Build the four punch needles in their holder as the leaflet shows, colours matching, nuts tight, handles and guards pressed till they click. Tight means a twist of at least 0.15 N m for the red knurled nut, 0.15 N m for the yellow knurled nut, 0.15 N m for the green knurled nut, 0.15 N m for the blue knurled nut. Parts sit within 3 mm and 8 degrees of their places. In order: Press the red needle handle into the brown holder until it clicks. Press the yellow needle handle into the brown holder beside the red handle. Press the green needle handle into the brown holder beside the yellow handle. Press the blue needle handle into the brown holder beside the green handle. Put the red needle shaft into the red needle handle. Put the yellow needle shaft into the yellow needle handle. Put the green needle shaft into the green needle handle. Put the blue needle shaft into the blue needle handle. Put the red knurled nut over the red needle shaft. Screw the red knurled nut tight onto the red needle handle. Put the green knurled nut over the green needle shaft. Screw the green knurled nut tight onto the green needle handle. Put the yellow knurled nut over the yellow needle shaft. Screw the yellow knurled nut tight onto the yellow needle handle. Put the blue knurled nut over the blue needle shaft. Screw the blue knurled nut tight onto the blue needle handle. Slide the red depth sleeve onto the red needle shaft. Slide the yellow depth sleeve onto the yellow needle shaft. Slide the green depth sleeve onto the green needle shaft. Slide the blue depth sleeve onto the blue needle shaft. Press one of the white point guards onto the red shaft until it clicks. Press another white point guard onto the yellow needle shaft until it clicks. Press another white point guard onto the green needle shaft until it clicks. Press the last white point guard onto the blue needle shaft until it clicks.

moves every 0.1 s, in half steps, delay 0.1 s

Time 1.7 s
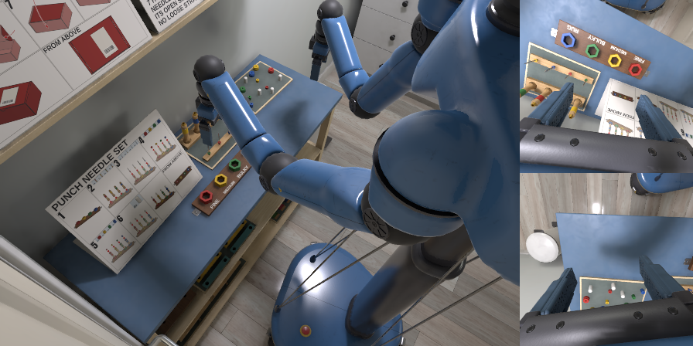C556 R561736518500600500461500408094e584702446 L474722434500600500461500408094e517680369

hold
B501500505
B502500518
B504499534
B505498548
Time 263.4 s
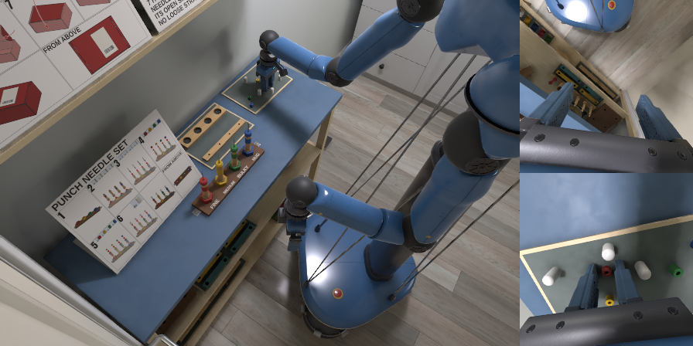C556 R517783543501600500436501423020e572710487 L530755367500600500498500400094e605718350

hold
hold
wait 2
R500494500 L502494500
R500482500e500482500 L502482500e500482500
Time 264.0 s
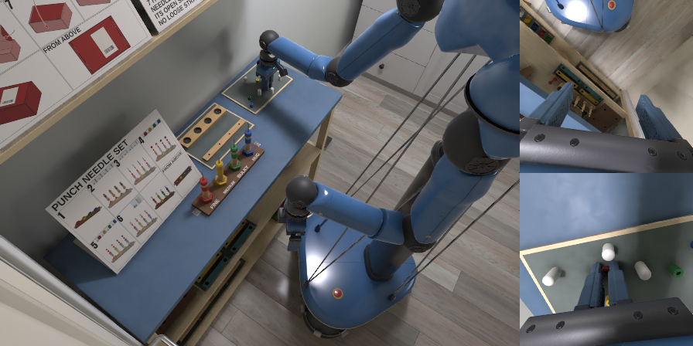C556 R517783543501600500436501423012e573710487 L530755367500600500498500400094e605718350

R500466500e500464500 L500466500e500464500
R500456500e500456500 L500456500e500458500
R502456498e502460500 L500456498e500460500
R502462498e502460500 L500462500e500460500
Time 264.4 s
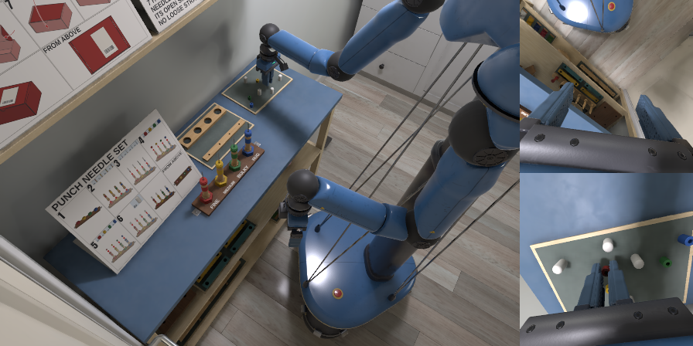C556 R517775543501600500436501423012e573704487 L530747367500600500498500400094e605712350

R500476500e500468502 L500476500e502470500
hold
hold
hold
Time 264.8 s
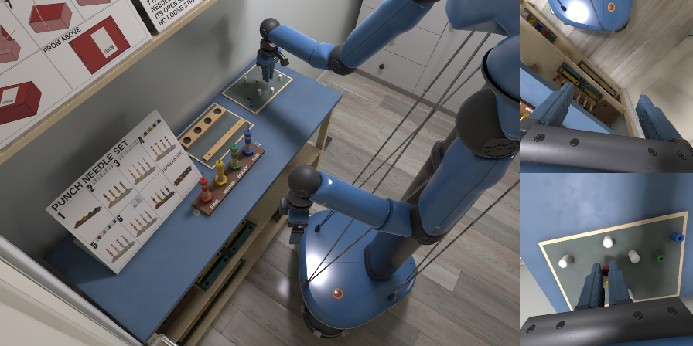C556 R517771543501600500436501423012e572697487 L530743367500600500498500400094e605706350

hold
hold
R491490475
R481482449
R472474429
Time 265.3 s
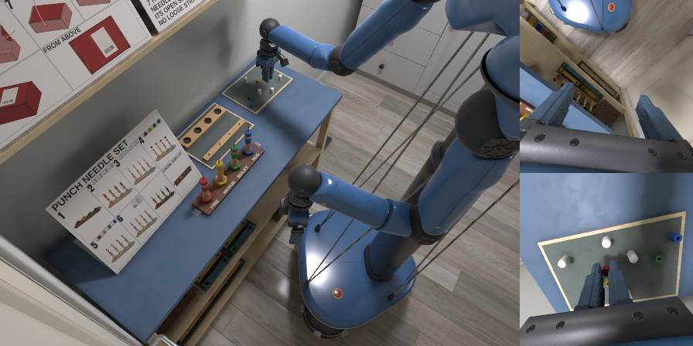C556 R517770541500600500436500423012e573698486 L530743367500600500498500400094e605706350

R465470416
R464468410498500502500
R464470410
R464470412
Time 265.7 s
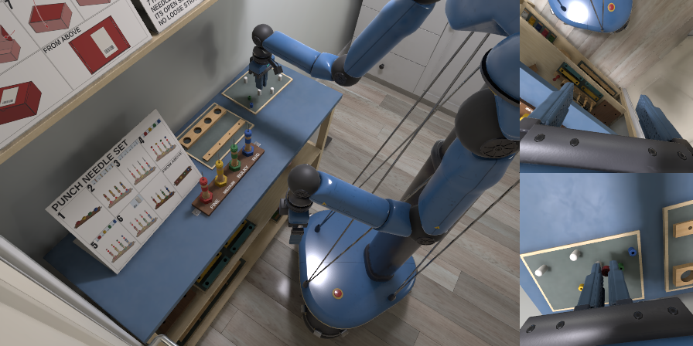C556 R509763524500600500436500423012e575701477 L530743367500600500498500400094e605706350

R464468412
R464470412
R464470410
R462468410
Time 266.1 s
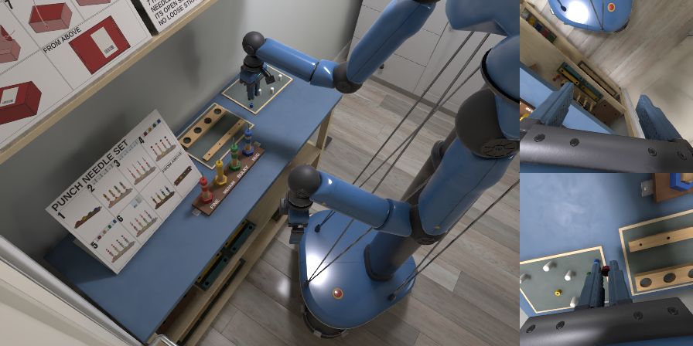C556 R501757504500600500436500423012e574702471 L530743367500600500498500400094e605706350

R462468412
R464470412
R462470412
R462470412
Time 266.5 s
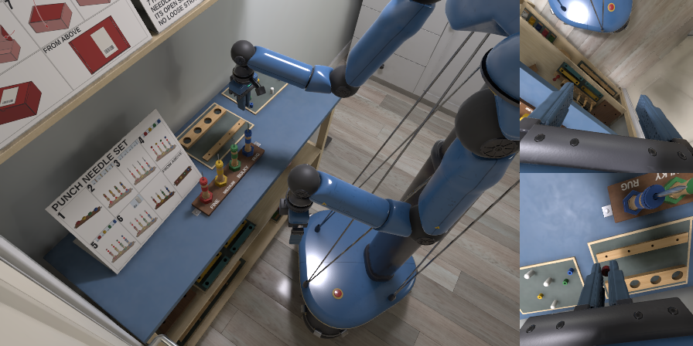C556 R493750484500600500436500423012e570701466 L530743367500600500498500400094e605706350

R462470412
R462470410
R464470410
R464470412
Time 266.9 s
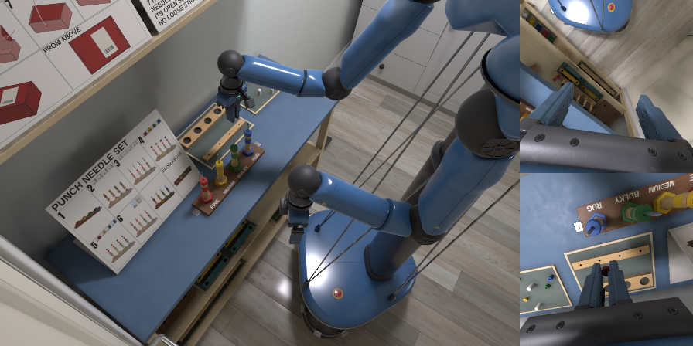C556 R484743464500600500436500423012e563698461 L530743367500600500498500400094e605706350

R462472412
R462474410
R465476408
R467482408
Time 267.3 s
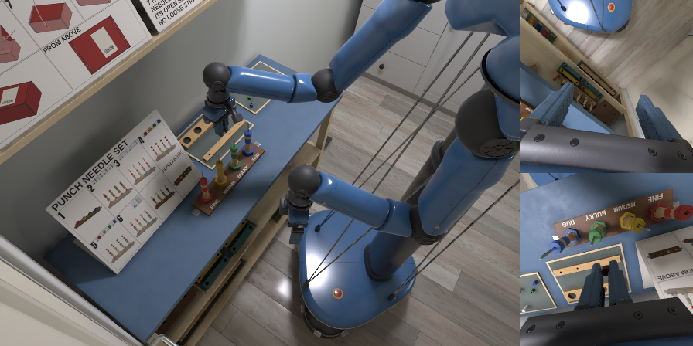C556 R476737444500600500436500423012e553693454 L530743367500600500498500400094e605706350

R467488406
R467498404
R471506409
R476510424
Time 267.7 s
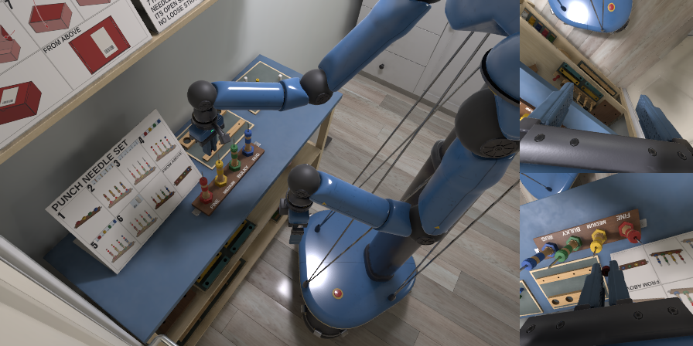C556 R468735423500600500436500423012e544686444 L530743367500600500498500400094e605706350

R484510445
R492506473
R499502494
R502500500
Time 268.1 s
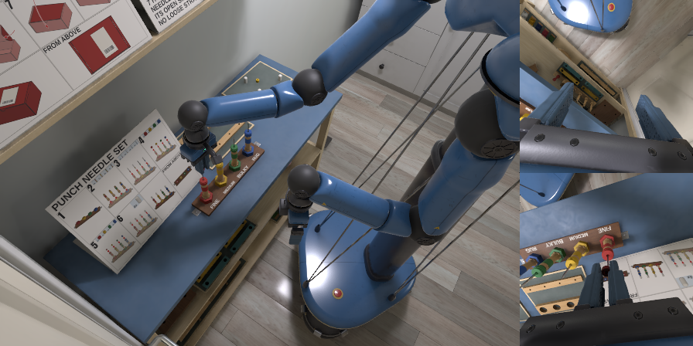C556 R464737410500600500436500423012e539679438 L530743367500600500498500400094e605706350

hold
hold
hold
R496500501
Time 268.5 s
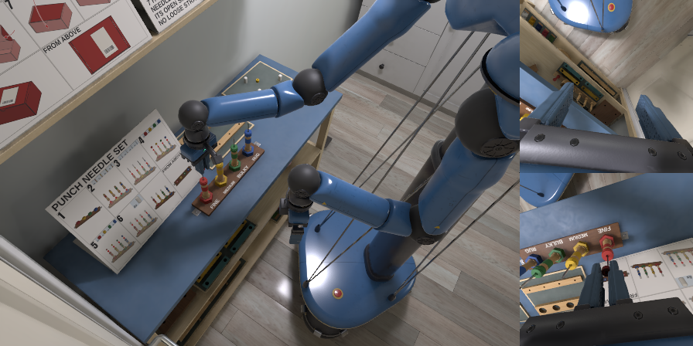C556 R464737410500600499436500423012e539680438 L530743367500600500498500400094e605706350

R493504503
R496510501
R498520500
R500530500
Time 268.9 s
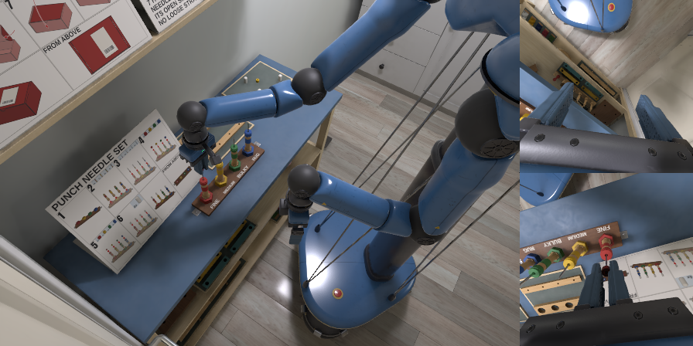C556 R463738410500600500436500423012e538679438 L530743367500600500498500400094e605706350

R500538500
R500540500
R500538500500498502500
R500532500
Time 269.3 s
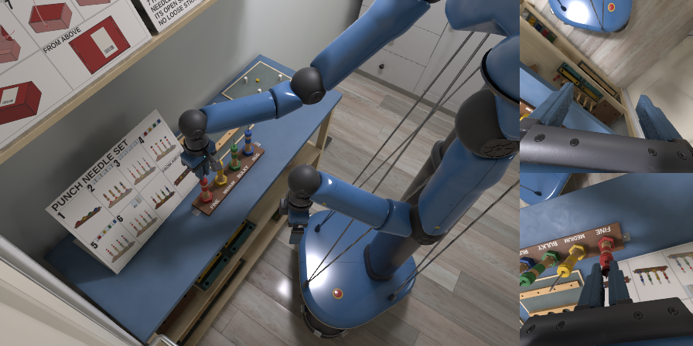C556 R463746410500600500436500423012e538678437 L530743367500600500498500400094e605706350

R500524500
R500512500
hold
hold
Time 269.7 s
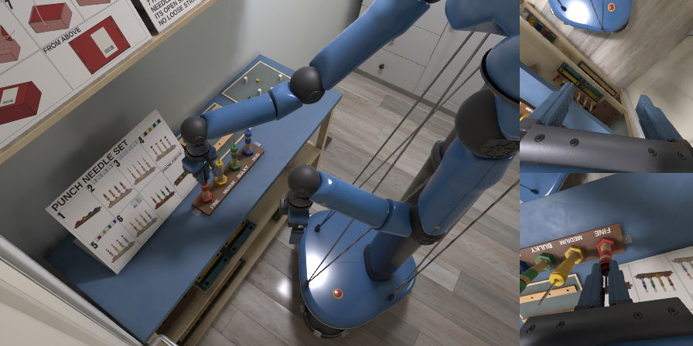C556 R463752410499600500437499423012e537677437 L530743367500600500498500400094e605706350

R502500500500502500516
hold
R500500500
hold
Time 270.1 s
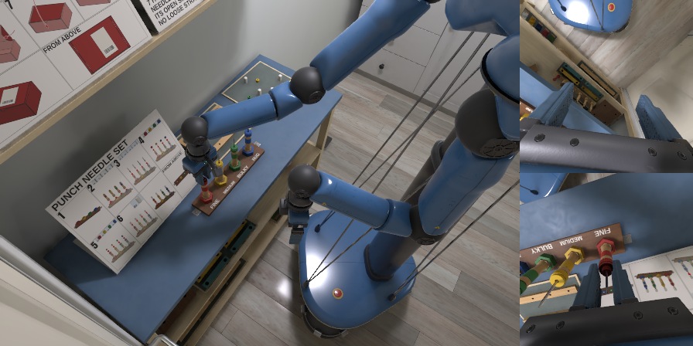C556 R463752410499600500436499423027e537678437 L530743367500600500498500400094e605706350

hold
hold
R490476513500498500500
R482456528
R484454556500498500500
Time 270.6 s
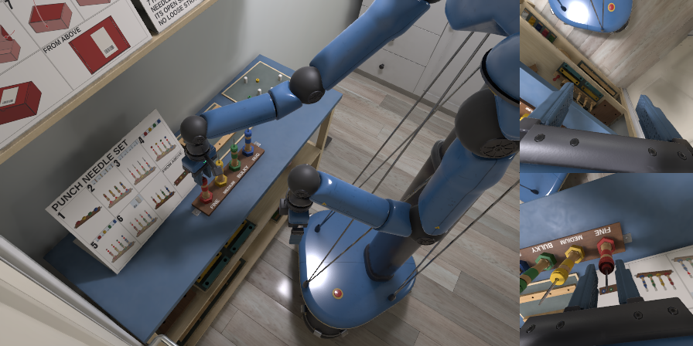C556 R462750411499600500437499423028e537677438 L530743367500600500498500400094e605706350

R494464582
R506478600500496500500
R517494605
R523504606500498498500
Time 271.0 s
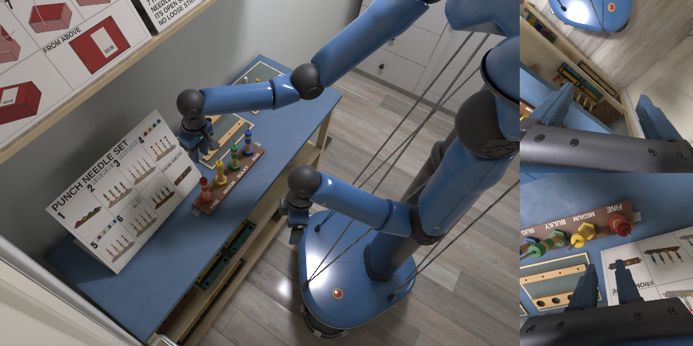C556 R461742428499600499438499421028e539682446 L530743367500600500498500400094e605706350

R526510605500496498500
R528514603
R528516603502498500500
R528516603502498500500
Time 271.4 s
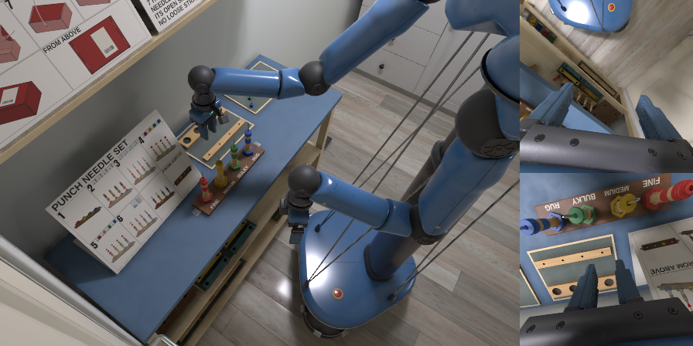C556 R466743452500600499440499420028e546689457 L530743367500600500498500400094e605706350

R528514603502496500500
R530514603
R530514601500498500500
R530510603500496500500
